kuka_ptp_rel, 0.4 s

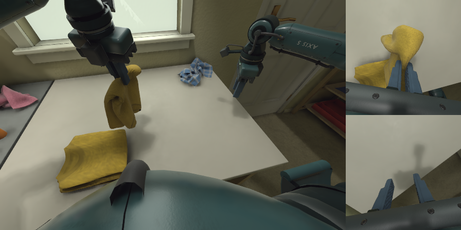R joints 98 67 -95 99 -86 93 -27, 452 -360 902, -1 0 -100, 87 -50 -1, 40. L joints 100 24 -73 102 95 -101 51, 431 39 1030, 18 -9 -98, -49 -87 -1, 9. Torso joints 303. Base. Head -14 49. Camera 105 -19 1228, 64 -16 -75, -24 -97 0

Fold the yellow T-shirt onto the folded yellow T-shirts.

L: PTP_REL {A1 -1.38, A2 4.13, A3 3.19, A4 2.14, A5 2.55, A6 -0.48, A7 -16.09}
L: GRIP(4.3)
